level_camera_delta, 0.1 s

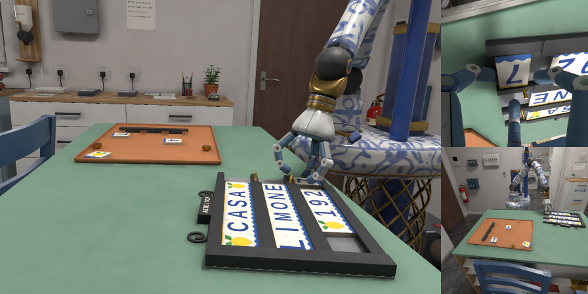R 183 236 712, -23 96 -15, -53 -25 -81, 54, tips 0 -38 139, 31 20 137, -26 15 133. Base. Camera 259, 1 24 97, 100 -4 0

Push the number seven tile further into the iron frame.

R501498494496498499508t500498502i504500504m494504507 B500500500
